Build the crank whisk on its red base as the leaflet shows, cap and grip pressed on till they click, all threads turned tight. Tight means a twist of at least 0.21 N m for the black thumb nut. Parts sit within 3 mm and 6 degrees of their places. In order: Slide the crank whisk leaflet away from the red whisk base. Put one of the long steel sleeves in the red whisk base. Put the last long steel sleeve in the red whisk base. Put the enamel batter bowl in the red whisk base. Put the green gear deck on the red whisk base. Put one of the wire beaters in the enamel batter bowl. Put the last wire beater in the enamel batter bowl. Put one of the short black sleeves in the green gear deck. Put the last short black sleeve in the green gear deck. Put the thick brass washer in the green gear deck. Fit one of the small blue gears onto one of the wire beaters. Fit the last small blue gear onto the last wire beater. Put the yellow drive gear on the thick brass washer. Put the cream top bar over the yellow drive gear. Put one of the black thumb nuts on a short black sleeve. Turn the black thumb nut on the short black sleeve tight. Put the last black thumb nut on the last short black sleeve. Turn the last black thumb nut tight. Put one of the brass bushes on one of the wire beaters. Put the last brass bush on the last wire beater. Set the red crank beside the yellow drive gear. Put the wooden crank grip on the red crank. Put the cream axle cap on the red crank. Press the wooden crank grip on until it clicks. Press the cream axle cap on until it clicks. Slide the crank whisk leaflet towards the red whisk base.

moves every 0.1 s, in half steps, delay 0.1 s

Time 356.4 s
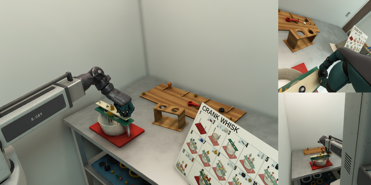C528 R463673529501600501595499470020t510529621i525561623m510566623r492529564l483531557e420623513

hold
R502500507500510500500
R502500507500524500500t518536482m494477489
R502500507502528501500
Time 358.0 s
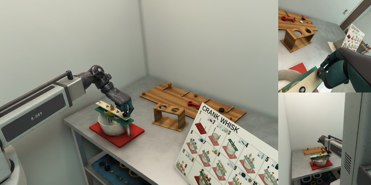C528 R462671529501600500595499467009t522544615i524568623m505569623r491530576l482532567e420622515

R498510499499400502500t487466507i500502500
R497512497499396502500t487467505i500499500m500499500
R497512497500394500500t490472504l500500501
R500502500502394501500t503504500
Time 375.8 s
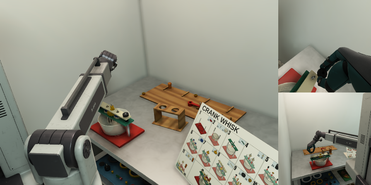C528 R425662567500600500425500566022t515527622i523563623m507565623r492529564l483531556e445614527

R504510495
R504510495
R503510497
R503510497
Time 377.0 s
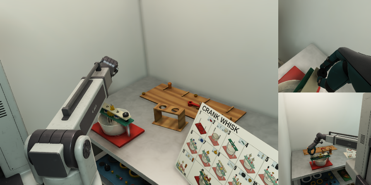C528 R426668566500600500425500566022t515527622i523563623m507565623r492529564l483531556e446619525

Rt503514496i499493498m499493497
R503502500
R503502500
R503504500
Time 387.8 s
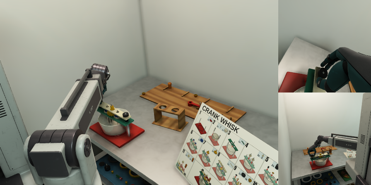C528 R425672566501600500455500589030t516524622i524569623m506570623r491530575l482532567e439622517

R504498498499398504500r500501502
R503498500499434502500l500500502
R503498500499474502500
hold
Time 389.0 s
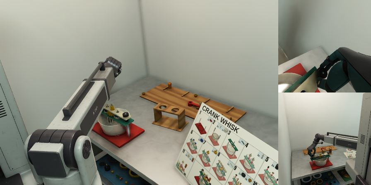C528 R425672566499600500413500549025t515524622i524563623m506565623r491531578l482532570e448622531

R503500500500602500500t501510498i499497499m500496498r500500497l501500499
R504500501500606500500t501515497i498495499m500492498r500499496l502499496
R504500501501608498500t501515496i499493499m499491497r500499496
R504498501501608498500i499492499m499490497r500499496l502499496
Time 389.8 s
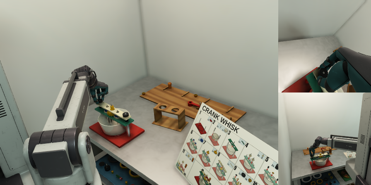C528 R425672566498600500544501590021t516528622i524562623m506566623r492529572l483530563e422622514

R506498499500608497500r500499496
R504498498500608497500r500499496
R504498498498606499500r500499496l500501498
R504498498498606499500
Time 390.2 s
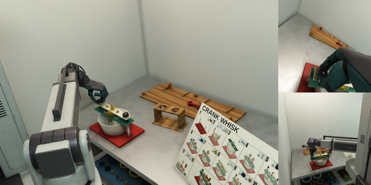C528 R426672566500600501595500531021t516528622i524562623m506566623r492528568l484530559e407622526

R504498498498606499500
R503498497500600500500t499514495r500500497
R503498497499562502500
R503498497497522500500
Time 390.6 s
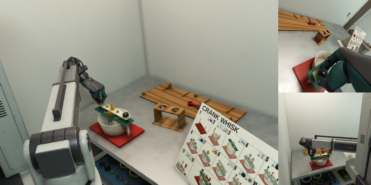C528 R426672566501600502592500460021t515528622i524562623m506565623r492528566l483531557e404622546

hold
hold
R503498500500500500500
hold
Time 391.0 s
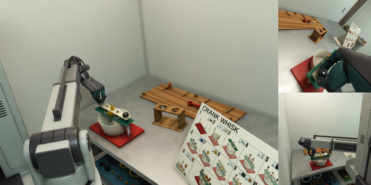C528 R426672566502600501590499456021t515527622i524561623m506565623r492528565l483531557e404622550

hold
hold
R503500500500500500500
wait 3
Rt501514496i499495499m500492497
R501498498500500503500t500507498i499498499m500496498r500500499
R500498497500492503500t500499500i500501500m500501500r500500501
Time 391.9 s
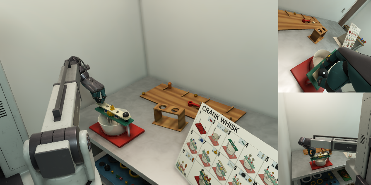C528 R426672566502600501589499455021t515527622i524561623m506565623r492528565l483531557e404622550

R500498497500456503500r499500500
R500498497500416500500r500500499
R501498498500396500500t499499500i500499500m500501500r500500499
R503500500500390500500t499498500i499500500m500502500
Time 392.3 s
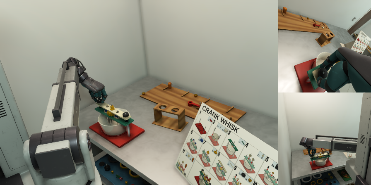C528 R426672566500600501599500485024t515526622i524564623m506567623r492528566l483531557e403622541

R503500500502390501500t499496500i500502500m500504500
R501498498503390500500i500502500m500503500
R500498497503390500500t500498500i500502500
R501500498502390501500t500501500i500502500r500500502l500500502
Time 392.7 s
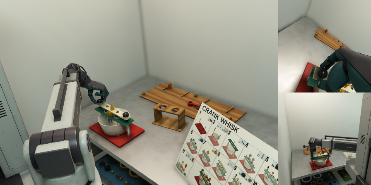C528 R426672566499600500580501560030t514523622i524566623m506570623r492528566l483531557e410622521

R503500500502390501500t501503500i500504500r500500504l499500506
R504498498502392501500i500503499r500500503l499500505
R504498498503392503500r499502506l500499506
R504498498503392503500i500501499r499502505l500500505
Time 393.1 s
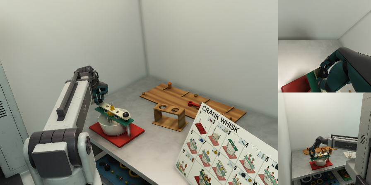C528 R425672566500600498512502599030t515524622i524569624m506570623r492528569l482531561e426622513

R504498498502390501500l500501504
R504498498500390503500m500500499r500501503l500501503
R506498499500390503500r500501503l500501502
R506498499500398503500r500501503l500501502
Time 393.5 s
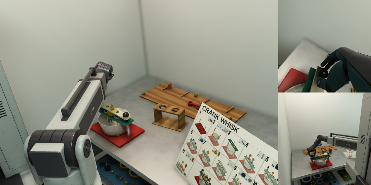C528 R425672565501600499438501578030t515525622i524570623m506570623r491530574l482531566e442622521

R504498501500434503500l500501502
Rl500501504
hold
Rl500500502
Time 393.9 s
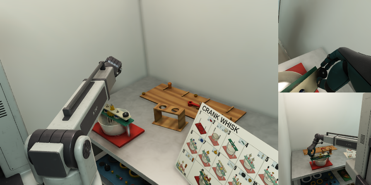C528 R425672566500600500408500540030t515525622i524570623m506570623r491531577l482532568e449622533

Rt500502500m500499500
R503500500500502500500t500505500i500497500m500496500
R503498497500504500500
R503498497500504500500t500499500m500496500
R503500500500512500500i500497500m500501500
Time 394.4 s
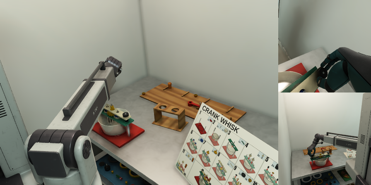C528 R425672565500600500409500541026t515526622i524568623m506568623r491531578l482532570e449622532

R502500501500548500500
R503500500500584500500i500497500m500501500
R501498498500602500500i500497500
R503498500501606498500i500497500
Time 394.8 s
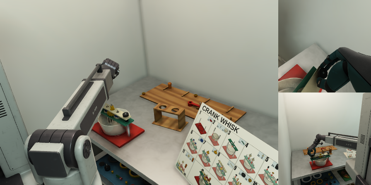C528 R425672565500600499427501569027t515525622i524565623m506568623r491531578l482532570e445622525

R502500501503608500500t500504499i499501500m500499500
R504500501503608500500t501509498i499498500m500496499r500500498l501500499
R504498501501606498500t501515496i499495499m500493498r500499496l502499496
R504498501501606498500t501514496i499493498m500493497
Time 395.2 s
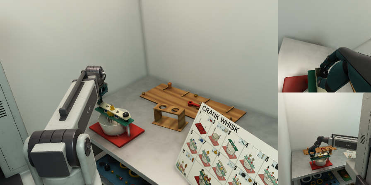C528 R425672566499600499497501600025t515527621i524565623m506568623r491531578l482532570e430622513

R504498501501608498500t501514496i499492498m500492497r500499496l502499496
R504498501500608497500r500499496l501499496
R507498501500608497500t502513496r500499496l501499496
R506496499500606497500r500499496l501499496
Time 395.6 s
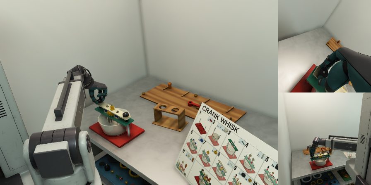C528 R425672566498600500568501573021t515529621i524564623m507567622r492530574l483531565e414622518

R506496499498606499500r500499496l501500496
R506498499498606499500r500499496
R504498498498606499500m499493498r500499496
R504496498498600499500t501514496r500499496l500501498
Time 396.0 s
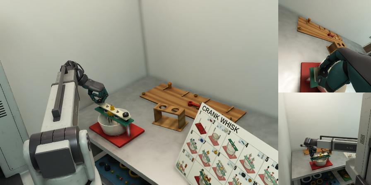C528 R426672566500600501600500503021t515529621i524563623m507566622r492529569l484530560e404622536

R504496498498564499500
hold
Rr500500497l500500499
R503498497499500502500
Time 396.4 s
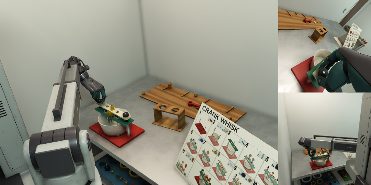C528 R426672566501600501590499457021t515529622i524563623m506566623r492528566l483531557e404622549

hold
hold
R503500500500500500500
hold
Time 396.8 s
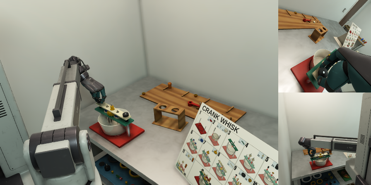C528 R426672566501600500590499456021t515529622i524563623m506566623r492528565l483531556e404622549

hold
hold
R503500500500500500500
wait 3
Rm500494498r500501499
R503498497t501507498i499497499m500497499r500500499
R503496497500492503500t500499500i500501500m500501500r500499500
R503496497500456503500r500499500
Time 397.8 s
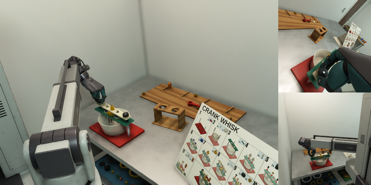C528 R426672566501600500590499456022t515529622i524564623m506566623r492528565l483531556e404622550

R503498500500416500500m500501500
R501498498500396500500t499500500i500501500m500501500
R501500498500390500500t499499500i500501500m500502500r500501500
R503500500503390500500t499498500i500502500
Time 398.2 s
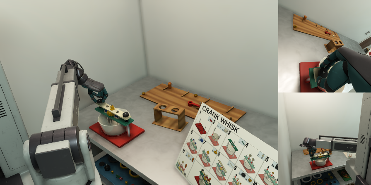C528 R426672566499600500599501515026t516526622i524566623m506568623r492527565l483531556e404622536

R503500500503392500500
R501498498502392501500t500499500l500500501
R501498498502390501500i500502500r500500503l500499504
R501498498503390500500r499501506l499500508
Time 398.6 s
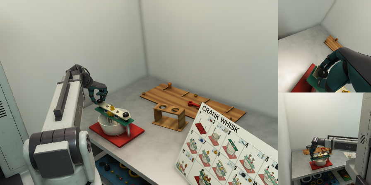C528 R425672566499600499558501581028t515525622i524568623m506569623r492528565l483531557e414622518

R503498500502390501500l500500506
R504498498503392503500r499503507l500502509
R504498498503392503500
R504498498502390501500r500502504l500501505
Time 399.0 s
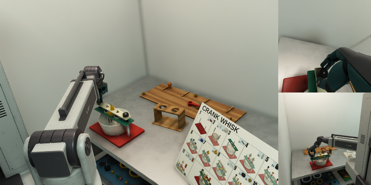C528 R425672566500600499483501599029t515525622i524569623m506569623r491530574l483531565e431622514

R504498501500390503500m500501500r500501503
R504498501500392503500i499501500l500501502
R506498499500398503500r500500501l500501502
R506498499500434503500t499501500l500501502
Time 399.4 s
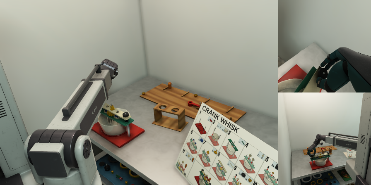C528 R425672565501600500418501557030t516524622i524570623m506570623r491532578l482532569e445622526

hold
hold
R503500500499500502500l500500501
Rt500502500i500499500m500499500
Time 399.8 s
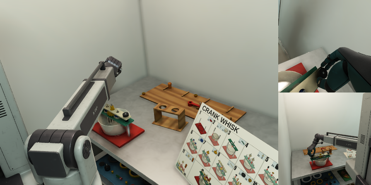C528 R425672565500600500408500540030t515525622i523570623m506570623r491532578l482532570e449622533

R502500501500502500500t500505500i500495500m500495500
R500498500500504500500t500505500
R501498498500506500500t500500499i500495500m500495500
R503500500500512500500t500500499i500495499m500495500
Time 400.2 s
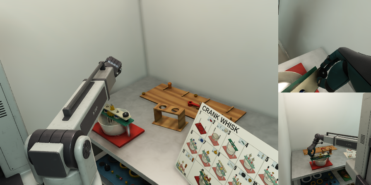C528 R425672566500600500409500541025t515526623i523566623m506566623r491532578l482532570e449622533

R502500501500546500500i500495499m501500500
R502500501500584500500t501505499i500499500m500499499
R504500498500602500500t502512498i500498500m500497499r500499497l501500499
R504498498500608500500t503518495i499496499m499493497r500499496l501499496
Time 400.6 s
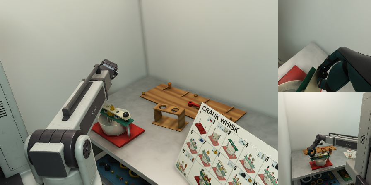C528 R425672566500600499434501575025t513525622i524564623m506565623r491532578l482532570e445622525

R502498501503608500500t504517495i499493498m500492497l502499496
R502500501503608500500i499491498m500491497r500499496l502499496
R502498501501608498500r500499496l502500496
R502498501501606498500r500499496l501499496
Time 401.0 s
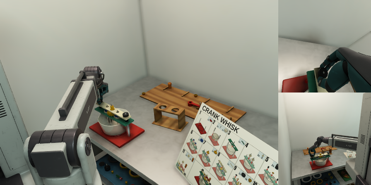C528 R425672566499600499507501600022t513527622i524564623m507565623r492530574l483531565e430622513

R502498501501606498500r500499496l501499496
R502498501501608498500t505516495i498492498r500499496l500499496
R502498501501608498500
R502498501500608497500r500499496
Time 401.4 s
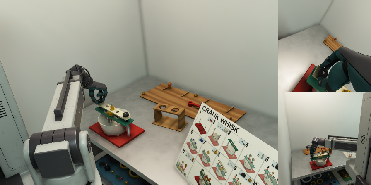C528 R426672566499600501575500566022t513528622i524564623m507565623r492529570l484530560e414622518

R502498501498608499500t506516495r500499496l500501498
R502498501498608499500
R504498501498608499500t506515496r500500496
R503498500497600500500
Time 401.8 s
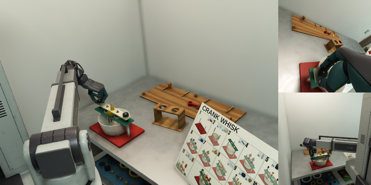C528 R426672566500600501600500493022t514528622i524564623m507565623r492528567l483531557e404622536

R502498501499564502500
hold
hold
Ri498489498m499490496r500501497
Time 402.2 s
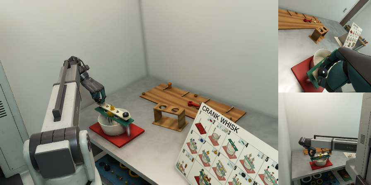C528 R426672566500600501590500457022t515528622i524565623m507565623r492528565l483531557e404622549

R503500500500500500500
hold
hold
hold
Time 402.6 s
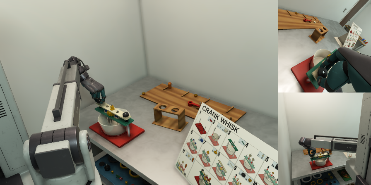C528 R426673566501600501590500457022t515528622i523564623m506564623r492529564l483531557e404622549

R502498501t502513496i499492498m500493497
R502498504499496502500t501506499i500497500m500497499r500500499l501500500
R502498504499458502500t500499500i500501500m500501500r500500501l501500500
R502498501500418500500r499500500l500500501
R502498501500396500500t501499500r499500500l500500501
R502498501500392500500t501499500i500501500m500500499r500500499
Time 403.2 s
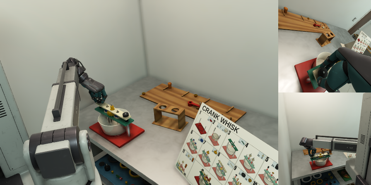C528 R426672566500600500599500485025t514527622i524566623m506566623r492529565l483531557e403622541

R503498500502392501500t501497500i500502500m500502500
R501500498503392500500t501496500i500503500m500503500
R501500498503392500500t500498500m500502500
R503500497502392501500t500501500i500503500r499501506l500500506
